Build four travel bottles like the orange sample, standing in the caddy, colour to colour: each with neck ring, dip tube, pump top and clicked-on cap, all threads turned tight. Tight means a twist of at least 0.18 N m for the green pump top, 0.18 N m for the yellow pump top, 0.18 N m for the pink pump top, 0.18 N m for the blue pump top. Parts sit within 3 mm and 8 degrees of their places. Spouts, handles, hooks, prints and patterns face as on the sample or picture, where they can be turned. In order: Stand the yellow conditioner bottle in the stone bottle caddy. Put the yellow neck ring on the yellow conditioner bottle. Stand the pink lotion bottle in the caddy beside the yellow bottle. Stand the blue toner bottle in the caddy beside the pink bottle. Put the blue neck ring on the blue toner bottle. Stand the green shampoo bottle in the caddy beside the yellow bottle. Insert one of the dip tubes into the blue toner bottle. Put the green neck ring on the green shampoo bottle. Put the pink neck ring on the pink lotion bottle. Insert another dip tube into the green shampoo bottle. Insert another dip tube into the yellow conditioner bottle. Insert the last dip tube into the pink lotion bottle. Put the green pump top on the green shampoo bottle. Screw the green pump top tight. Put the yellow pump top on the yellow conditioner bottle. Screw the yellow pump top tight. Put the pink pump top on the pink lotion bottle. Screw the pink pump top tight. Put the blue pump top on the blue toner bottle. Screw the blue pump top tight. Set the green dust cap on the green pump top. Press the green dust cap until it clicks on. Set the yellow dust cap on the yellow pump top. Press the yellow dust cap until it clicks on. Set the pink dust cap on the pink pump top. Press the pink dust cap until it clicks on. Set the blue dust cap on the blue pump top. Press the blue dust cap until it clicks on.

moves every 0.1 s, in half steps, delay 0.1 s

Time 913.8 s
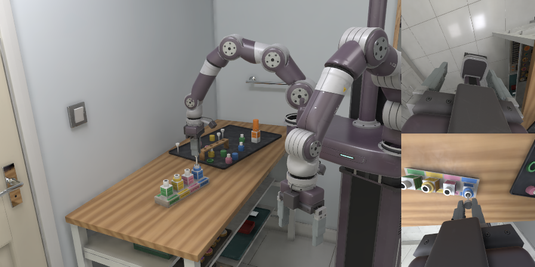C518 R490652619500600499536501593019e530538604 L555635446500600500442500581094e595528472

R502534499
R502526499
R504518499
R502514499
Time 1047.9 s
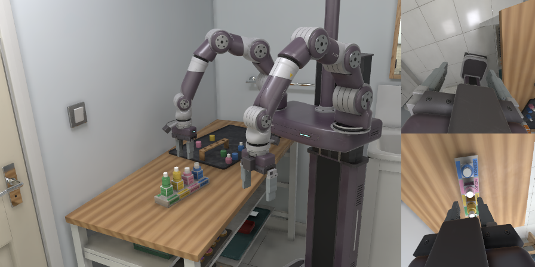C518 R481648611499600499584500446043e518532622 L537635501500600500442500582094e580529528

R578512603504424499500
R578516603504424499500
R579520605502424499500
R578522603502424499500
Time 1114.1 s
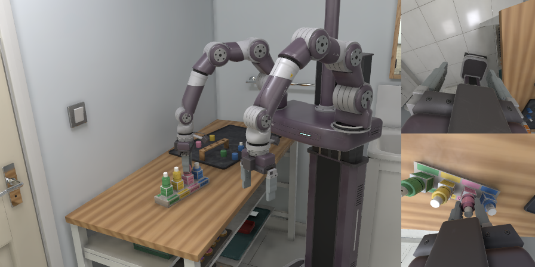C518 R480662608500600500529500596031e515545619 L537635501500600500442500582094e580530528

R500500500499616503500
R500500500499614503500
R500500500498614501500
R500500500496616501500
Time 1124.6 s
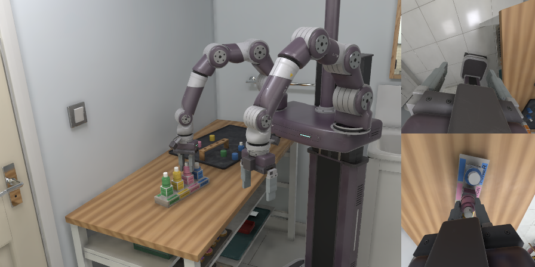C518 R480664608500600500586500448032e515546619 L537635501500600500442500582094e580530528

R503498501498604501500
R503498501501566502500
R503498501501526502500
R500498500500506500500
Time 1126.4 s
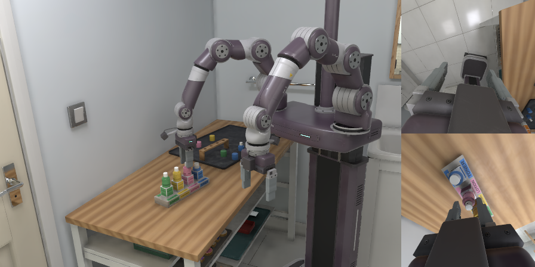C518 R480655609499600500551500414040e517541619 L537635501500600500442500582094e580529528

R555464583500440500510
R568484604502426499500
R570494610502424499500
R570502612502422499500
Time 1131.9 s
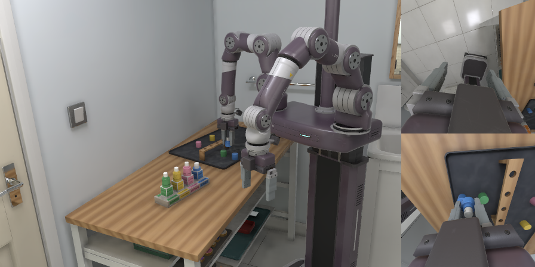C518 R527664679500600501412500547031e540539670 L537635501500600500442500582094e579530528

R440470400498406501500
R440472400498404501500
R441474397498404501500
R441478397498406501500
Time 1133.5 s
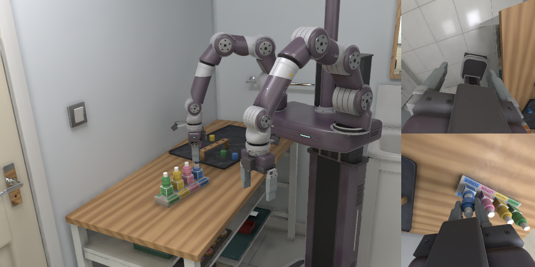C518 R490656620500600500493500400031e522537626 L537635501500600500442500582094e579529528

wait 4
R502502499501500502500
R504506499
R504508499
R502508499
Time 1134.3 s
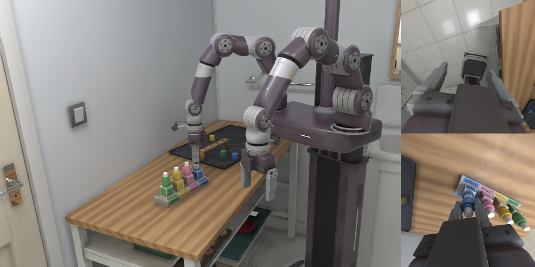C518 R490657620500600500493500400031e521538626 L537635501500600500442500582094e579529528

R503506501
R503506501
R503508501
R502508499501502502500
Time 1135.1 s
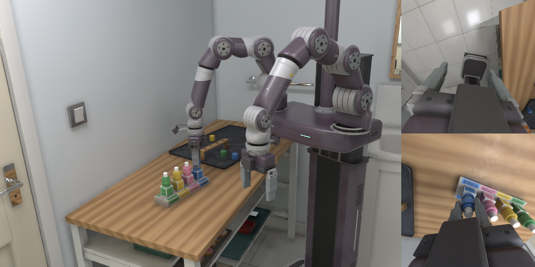C518 R490661619499600500478499402031e520540626 L537635501500600500442500582094e579529528

R503504501500522500500
hold
hold
R500498500500546500500
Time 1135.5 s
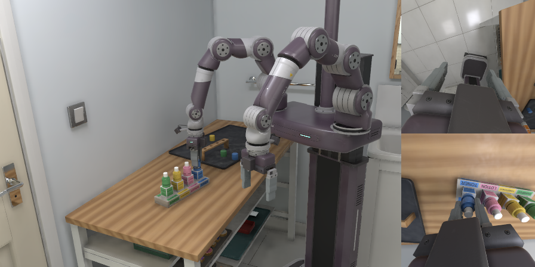C518 R490662620499600500466500406031e519541625 L537635501500600500442500582094e579529528

R500500500498594501500e504506501 Le500500500
R500500500498614501500
R500500500498614501500
R500500500498614501500
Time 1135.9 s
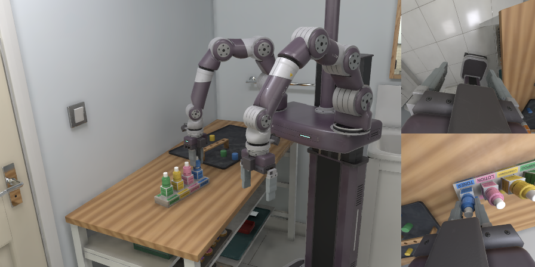C518 R490662620500600500416500446031e520541626 L537635501500600500442500582094e579529528

R502500499498614501500
R502500499497614503500
R500500500497614503500
R500500500498616501500
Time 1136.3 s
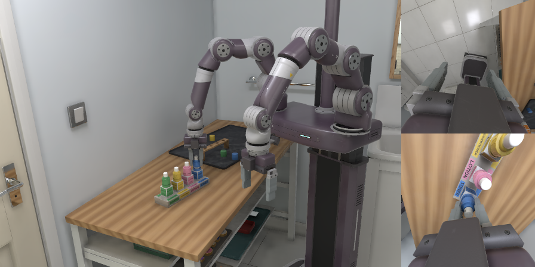C518 R490662620499600500401499516031e520541625 L537635501500600500442500582094e579529528

R500500500498616501500
R500500500498614501500
R502500499496614501500
R502500499496614501500
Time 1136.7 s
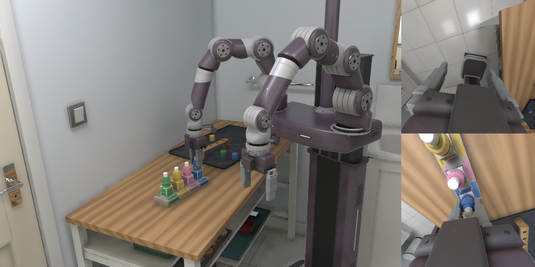C518 R490662620500600500447499585031e519541625 L537635501500600500442500582094e579529528

R502500499498614501500
R502500499498614501500
R502500499496616501500
R502500499496616501500
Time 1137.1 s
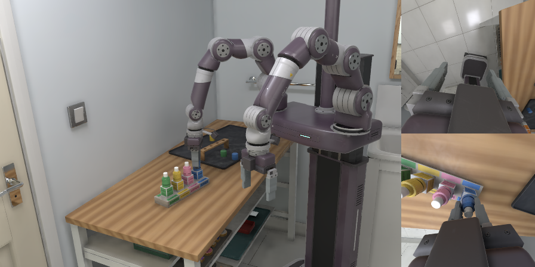C518 R490662620499600501538500593031e519541625 L537635501500600500442500582094e579529528

R501500497496614501500
R501500497496614501500
R499500498496616501500
R500500500496616501500
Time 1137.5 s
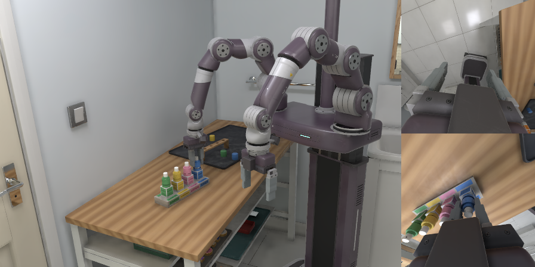C518 R490663620500600501590500543031e519541625 L537635501500600500442500582094e579529528

R500500500497614503500
R500500500497614503500
R500500500497614503500
R500500500499614503500
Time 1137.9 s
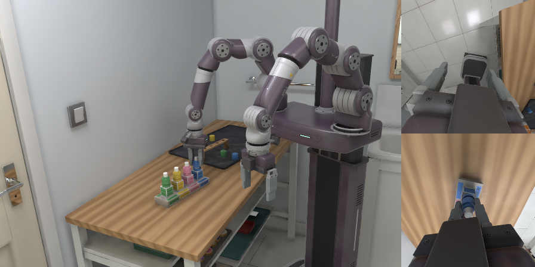C518 R490663620500600500592500460031e519541625 L537635501500600500442500582094e579529528

R502500499498606501510
R502500499498568501507
R503500501500526500500
R503498501
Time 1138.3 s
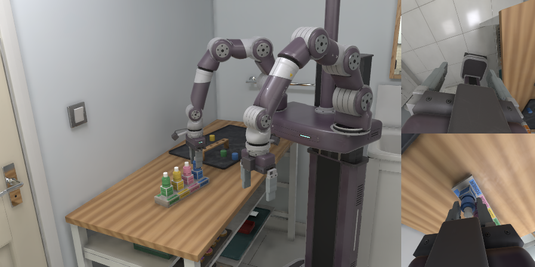C518 R490663619499600500544500410038e519541625 L537635501500600500442500582094e579529528

R502498499500492500500
R502498499500450500500
R503498501503404501500
R503498501503384501500
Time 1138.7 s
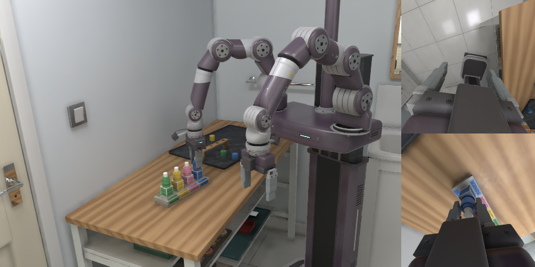C518 R490663619500600500555500416038e519542625 L537635501500600500442500582094e579529528

R502498499502380499500
R500498500502380499500
R501498502500378500500
R503498501500378500500
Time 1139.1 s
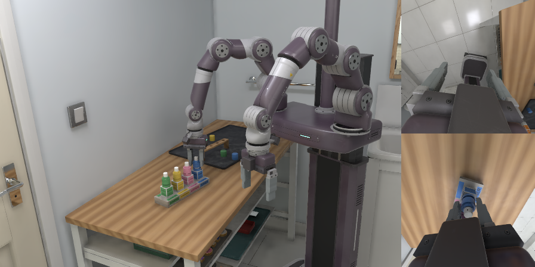C518 R490663620499600500600501499038e518541625 L537635501500600500442500582094e579529528

R503498501502380499500
R502498499502380499500
R502498499502378499500
R503498501500378500500
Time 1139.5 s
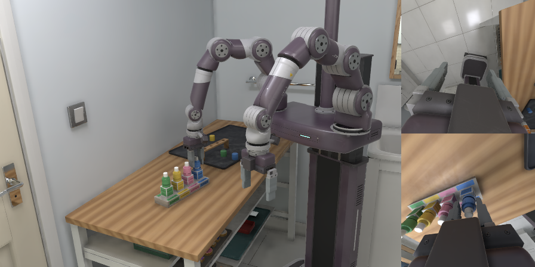C518 R490663620500600500563500578038e518541625 L537635501500600500442500582094e579529528

R503498501500380500500
R503498501502380499500
R502498499503380501500
R502498499501380502500
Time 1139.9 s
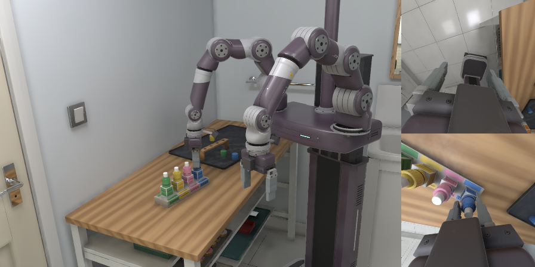C518 R490663620500600500490500600038e518541625 L537635501500600500442500582094e579529528

R502498499500378500500
R503498501502380499500
R501498502503380501500
R502498499501378502500
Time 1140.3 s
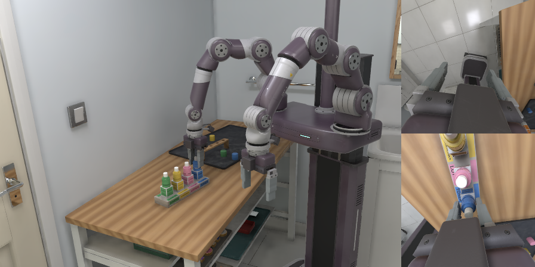C518 R490663620500600500411500545038e518541625 L537635501500600500442500582094e579529528

R502498499500378500500
R503498501502380499500
R503498501503380501500
R502500499501380502500
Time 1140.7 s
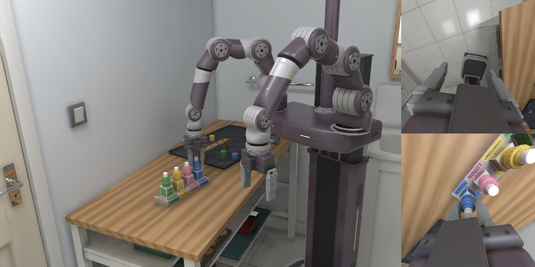C518 R490663620500600500405500469038e518541625 L537635501500600500442500582094e579529528

R502498499500380500500
R503498501502380499500
R503498501503386501486
R502498499501428502500
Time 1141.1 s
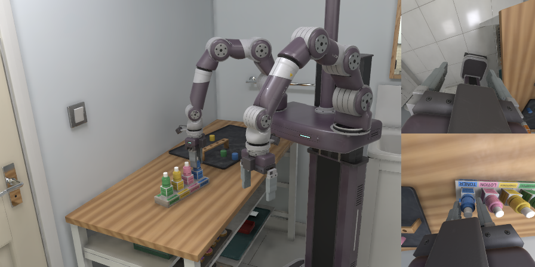C518 R490663620500600500464500407038e517541625 L537635501500600500442500582094e579529528

R502498499500474500500
hold
hold
R503498501500500500490
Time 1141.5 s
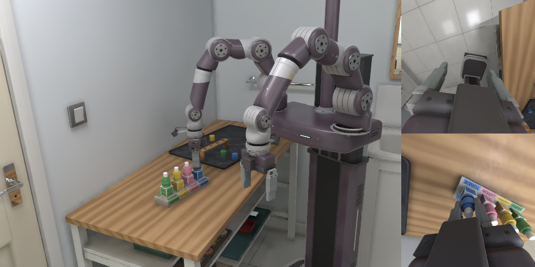C518 R490663620500600500495500400031e517541625 L537635501500600500442500582094e579529528

hold
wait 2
R500498500498550501500
R500498500498600501500
R500498500500620500500
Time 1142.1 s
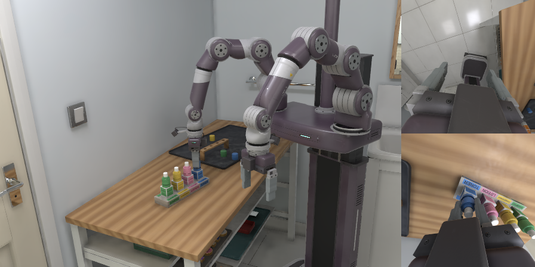C518 R490663620500600500482500402031e517541625 L537635501500600500442500582094e579529528

R502498499500620500500
R502500499499620503500
R502500499499620503500
R500498500498620501500
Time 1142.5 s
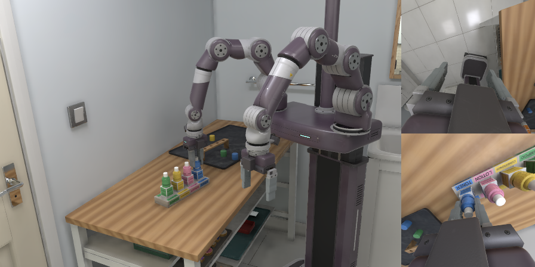C518 R490663620500600500412500452031e517541625 L537635501500600500442500582094e579529528

R500498500498622501500
R499498498498622501500
R501498497498620501500
R502498499498620501500
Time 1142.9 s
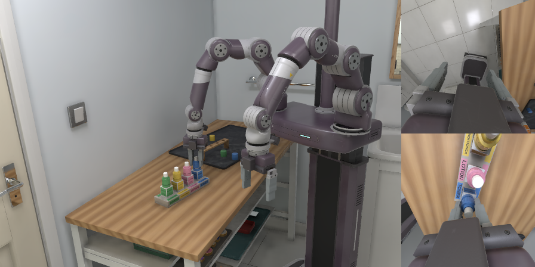C518 R490663620500600501412500548031e517541625 L537635501500600500442500582094e579529528

R502500499498622501500
R502500499498622501500
R502498499498620501500
R502498499498620501500
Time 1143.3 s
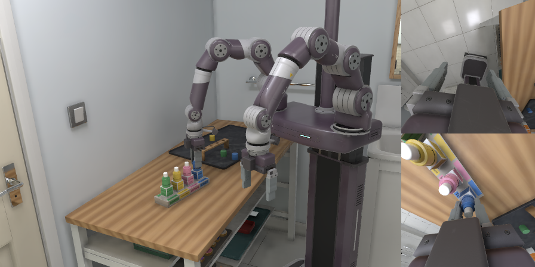C518 R490663620500600501482499598031e517541625 L537635501500600500442500582094e579529528

R502498499496622501500
R502498499497622503500
R501498497499620503500
R499498498498620501500
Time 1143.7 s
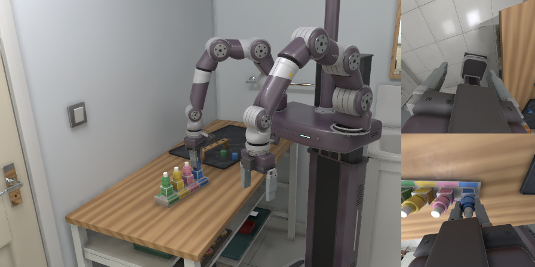C518 R490663620500600501566500576031e517541625 L537635501500600500442500582094e579529528

R502500499496622501500
R502500499496622501500
R502498499499620503500
R500498500498620501500
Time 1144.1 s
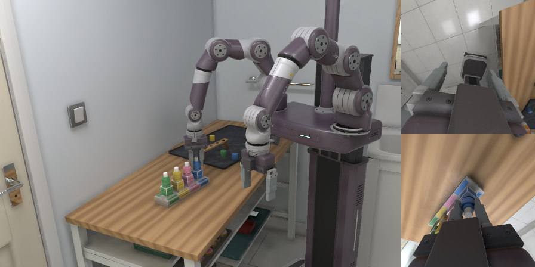C518 R490663620500600500600500508031e517541625 L537635501500600500442500582094e579529528

R500498500498622501500
R502498499499622503500
R502498499501612502510e508504499 Le500500500
R502498499500570500507
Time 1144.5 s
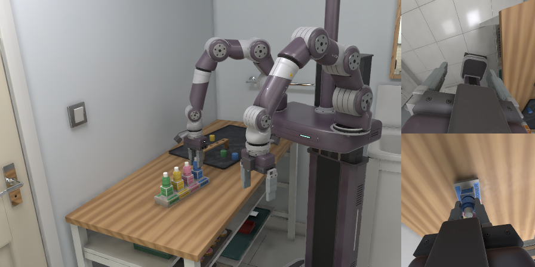C518 R490663620500600500560500420032e517541625 L537635501500600500442500582094e579529528

R503498501500526500500
hold
R502500499500492500500
R502500499500456500500
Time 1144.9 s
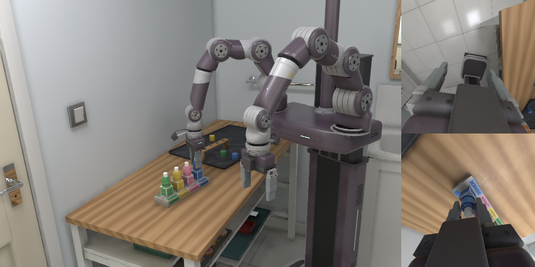C518 R490663620500600500543500410038e517542625 L537635501500600500442500582094e579529528

R502498499500416500500
R503498501500396500500
R503498501501392502500
R503498501501392502500
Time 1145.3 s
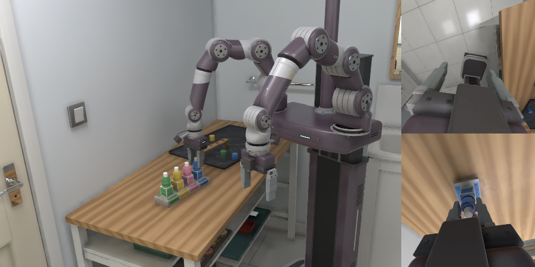C518 R490664620500600500587500450038e517542625 L537635501500600500442500582094e579529528

R502498499502392499500
R502498499502392499500
R503498501500392500500
R503498501500392500500
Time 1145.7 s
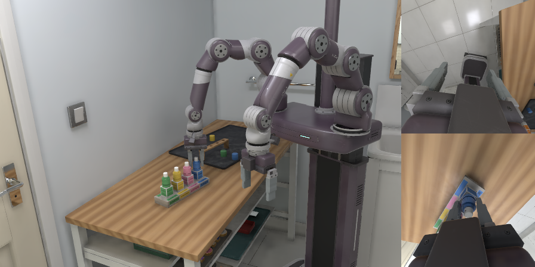C518 R490664620500600500598500518038e517542625 L537635501500600500442500582094e579529528

R503498501502392499500
R502498499502392499500
R502498499500390500500
R502498499500390500500
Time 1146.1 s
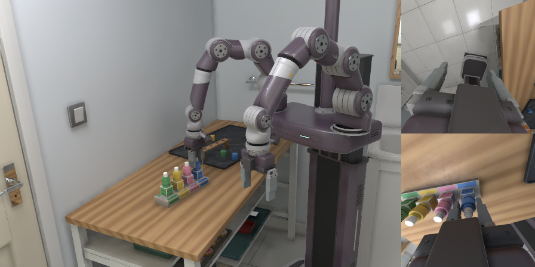C518 R490663620500600500556500583038e517541625 L537635501500600500442500582094e579529528

R503498501500400500486
R503498501500436500500
hold
hold
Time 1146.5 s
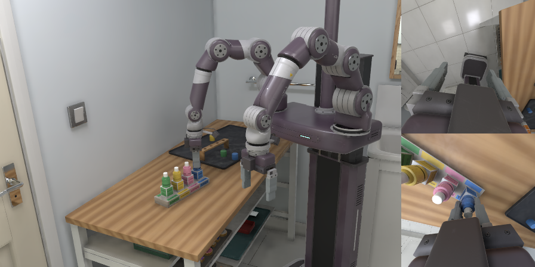C518 R490663620500600500492500600031e517541625 L537635501500600500442500582094e579529528

R501498502501508502500
R501498502501544502500
R502498499500584500490
R502498499500604500500
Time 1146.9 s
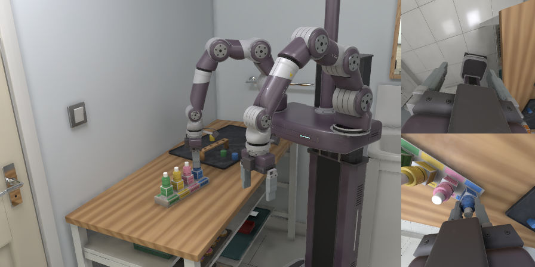C518 R490663620500600500512500599031e517541625 L537635501500600500442500582094e579529528

R502500499498608501500
R502500499498608501500
R502500499498608501500
R502498499498610501500
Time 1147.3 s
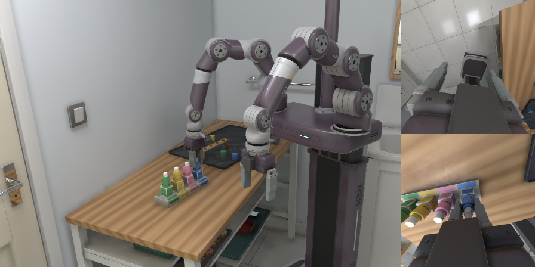C518 R490664620500600501573500569031e517541625 L537635501500600500442500582094e579529528

R502498499498610501500
R502500499496608501500
R501500497496608501500
R501498497498610501500
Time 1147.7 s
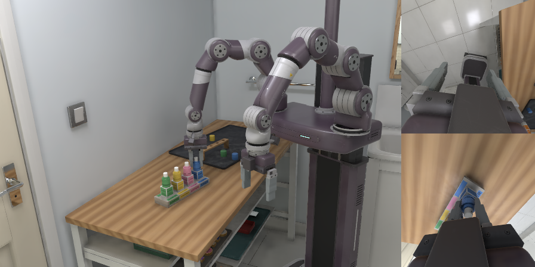C518 R490664620500600500600500495031e517541625 L537635501500600500442500582094e579529528

R500498500500610500500
R501500502500610500500
R501500502499604503500
R502498499501566502500
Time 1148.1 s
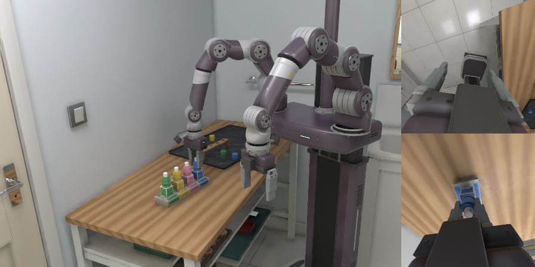C518 R490664620501600500567500426032e516542625 L537635501500600500442500582094e579529528

R503498501500528500500
hold
hold
R502498499500502500510
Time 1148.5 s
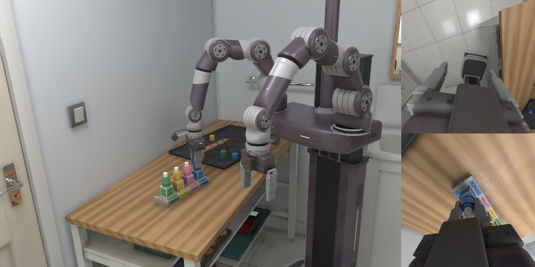C518 R490664620500600500543500410031e516541625 L537635501500600500442500582094e579529528

R502498499500502500509
hold
hold
hold
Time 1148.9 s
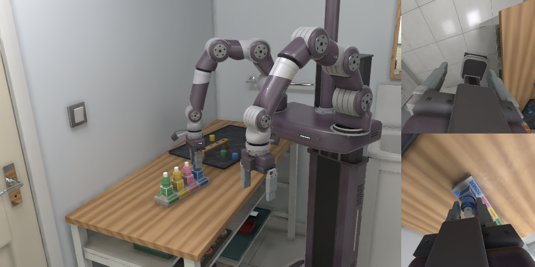C518 R490664619500600500542500409040e516542625 L537635501500600500442500582094e579529528

hold
R503484501
R503464501
R503442503500498500500
R508430512500492500500
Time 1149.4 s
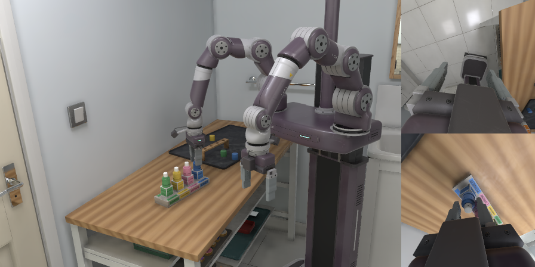C518 R490657620500600500542500409040e520536626 L537635501500600500442500582094e579529528

R525444551500464500500
R541470594502436499509
R551494616502422499500
R554510619502418499500
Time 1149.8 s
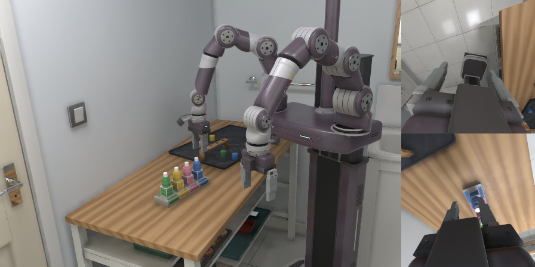C518 R495649633499600500568500427049e526529632 L537635501500600500442500582094e579529528

R554520619504416499500
R554524619504416499500e516516575 Le500498500
R554528619504418499500
R554530619504420499500
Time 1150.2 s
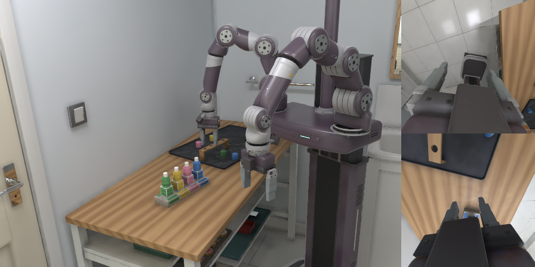C518 R506654657500600499598500479049e529530648 L537635501500600500442500582094e579529528

R555534617504420499500
R552538613504420499500
R548540602504428499500
R541540587502440499500
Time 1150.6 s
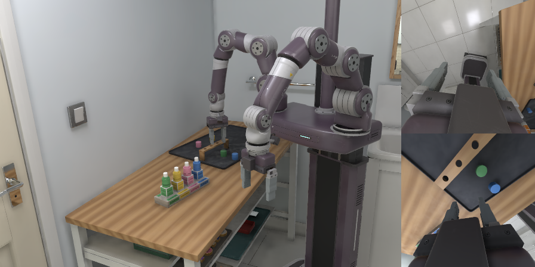C518 R516662681500600499593501536049e533536666 L537635501500600500442500582094e579529528

R533538567502454499500
R524536549504466499500
R518528528504480499500
R511520513502490499500
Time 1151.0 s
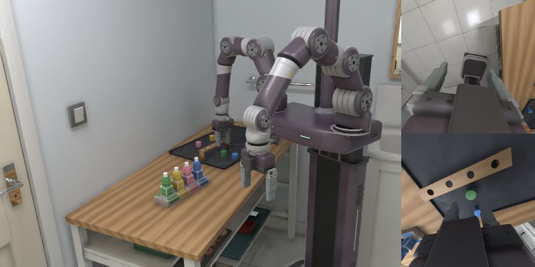C518 R522670694500600499578500562049e535544678 L537635501500600500442500582094e579529528

hold
hold
R502498499
hold
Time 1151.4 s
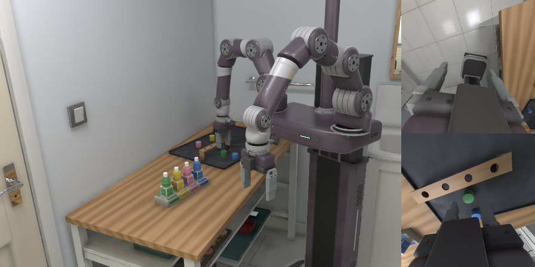C518 R523672695500600500577500564049e535547680 L537635501500600500442500582094e579529528

R502500499
R503510501
R503520501
R503532501
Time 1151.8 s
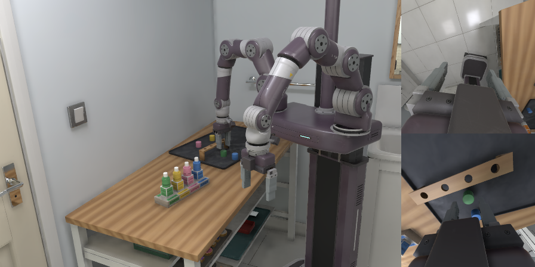C518 R523673695500600500577500564049e535547680 L537635501500600500442500582094e579529528

R503540501
R503538501
R504528499
R504514499
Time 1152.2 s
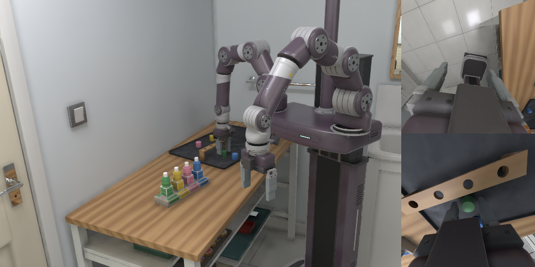C518 R523681695500600500577500564049e533555683 L537635501500600500442500582094e579529528

R502506499
hold
hold
R502498499500500500477
